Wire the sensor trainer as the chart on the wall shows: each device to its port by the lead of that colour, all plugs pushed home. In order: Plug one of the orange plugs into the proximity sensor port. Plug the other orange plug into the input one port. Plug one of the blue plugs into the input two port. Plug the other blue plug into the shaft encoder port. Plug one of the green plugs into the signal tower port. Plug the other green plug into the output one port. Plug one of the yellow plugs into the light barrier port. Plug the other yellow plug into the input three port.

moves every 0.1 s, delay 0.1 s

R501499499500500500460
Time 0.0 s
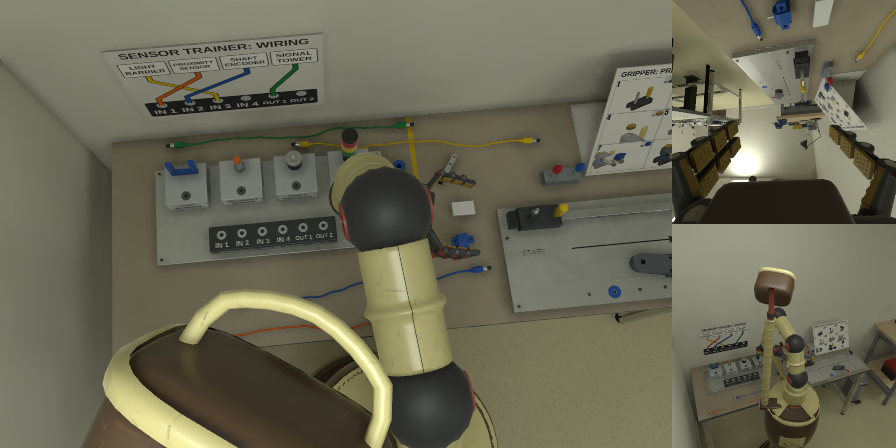C575 R573806339590543497504498600132e520680303

R491499497501502502460
R477500494503505505460
R463500491506508508500
R455501490507512511460
R454501490507515513460
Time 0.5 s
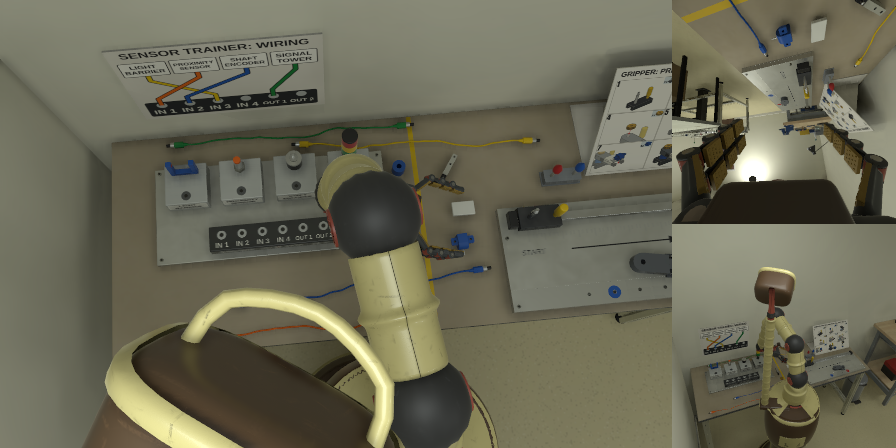C575 R563807336587550493513493599115e516678301

R457502491507516515460
R462502491507517515460
R465501492507517514460
R466501492506518514460
R467501492505518514460
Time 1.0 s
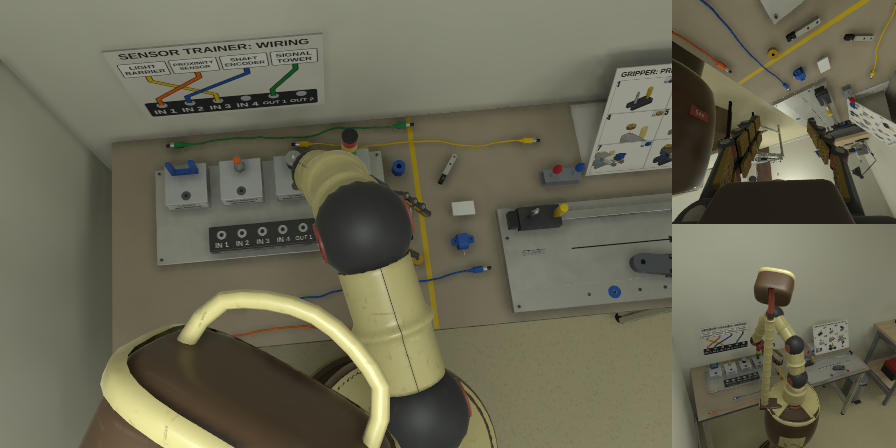C575 R542808332568570478542487590070e513672296

R469501492504518513466
R470501492504518513500
R470500493504519513500
R471500493503519513500
R472500493503519513500
